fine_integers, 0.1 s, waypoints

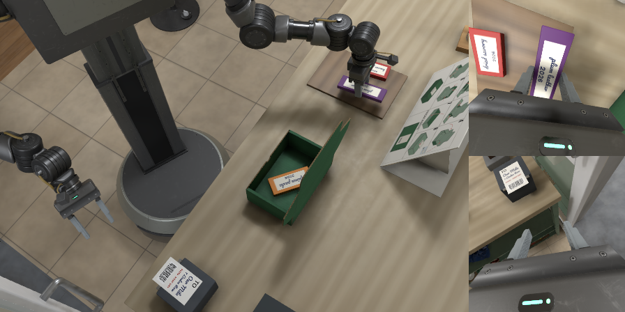R 420 -279 136, 71 7 -70, 10 -99 0, 64. L 411 630 72, 13 6 -99, 49 -87 1, 49. Base. Camera 1010 -88 1265, -45 18 -88, 51 86 -8
42046,-27913,13587,-28516,-1425,-12071,6433,41103,63014,7187,-30013,-7909,-2172,4936,0,0,0

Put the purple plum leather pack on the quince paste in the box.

42002,-28045,13573,-28582,-1271,-11940,6433,42908,57958,8905,-29234,-9650,-3418,4759,-10,0,-3
